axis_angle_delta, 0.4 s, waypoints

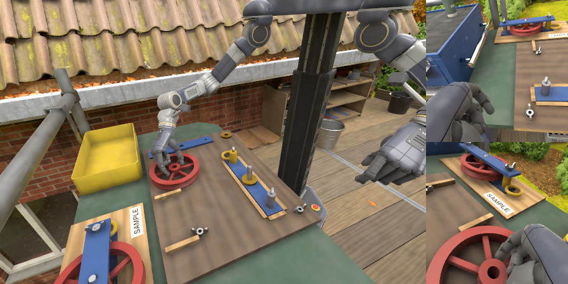R 627 -180 839, -4 42 -91, 100 7 -1, 34, tips 15 13 125, 15 80 125, 6 44 74, -10 40 66, -21 40 59. L 454 302 953, -2 -43 -90, -100 2 1, 36, tips 15 -12 112, 15 -82 113, 6 -44 74, -10 -40 66, -21 -39 60. Base. Camera 929 291 1266, -62 -58 -52, -66 75 -5

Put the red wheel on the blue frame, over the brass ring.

right position: 0.0 0.0 0.0; gripper: 2.2; thumb: 0.0 0.8 0.0; index: 0.0 -0.8 0.0; middle: 0.0 0.0 0.0; ring: 0.0 0.0 0.0; little: 0.0 0.0 0.0
left position: 0.0 0.0 0.0; rotation: 0.75 0.51 0.42 0.1; gripper: 3.6; thumb: -0.1 0.0 0.0; index: -0.1 0.0 0.0; middle: 0.0 0.0 0.0; ring: 0.0 0.0 0.0; little: 0.1 0.0 0.0
base: 0.0 0.0 0.0
